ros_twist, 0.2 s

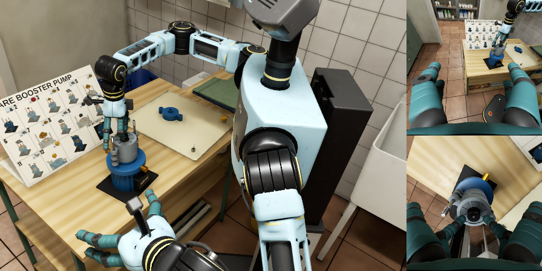R 475 -132 1007, 0 -1 -100, 6 -100 1, 112, tips 18 -92 116, 19 93 115, -19 24 131, -19 -24 131. L 339 335 1182, 59 -68 -43, -73 -68 8, 112, tips 19 66 131, 19 -66 131, -19 -66 131, -19 66 131. Base. Camera 220 686 1670, -1 -78 -62, -100 -4 8

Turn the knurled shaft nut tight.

right_twist: {linear: {x: -0.020, y: 0.034, z: -0.001}, angular: {x: -0.02, y: 0.01, z: 2.25}}
right_gripper: {position: 0.112}
right_thumb: {thumb_x: 0.000, thumb_y: 0.000, thumb_z: 0.000}
right_index: {index_x: 0.000, index_y: 0.000, index_z: 0.000}
right_middle: {middle_x: 0.000, middle_y: 0.000, middle_z: 0.000}
right_ring: {ring_x: 0.000, ring_y: 0.000, ring_z: 0.000}
left_twist: {linear: {x: 0.000, y: 0.000, z: 0.000}, angular: {x: 0.00, y: 0.00, z: 0.00}}
left_gripper: {position: 0.112}
left_thumb: {thumb_x: 0.000, thumb_y: 0.000, thumb_z: 0.000}
left_index: {index_x: 0.000, index_y: 0.000, index_z: 0.000}
left_middle: {middle_x: 0.000, middle_y: 0.000, middle_z: 0.000}
left_ring: {ring_x: 0.000, ring_y: 0.000, ring_z: 0.000}
cmd_vel: {linear: {x: 0.000, y: 0.000}, angular: {z: 0.00}}
